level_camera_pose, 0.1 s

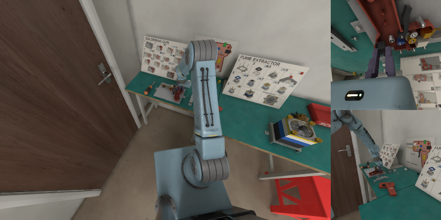R 125 634 664, 8 98 17, -92 0 40, 14. Head -9 55. Camera 688, 0 82 57, 100 0 0
R531658416508598517408500540014 E500500

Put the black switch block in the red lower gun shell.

R531660416508598517408500540000
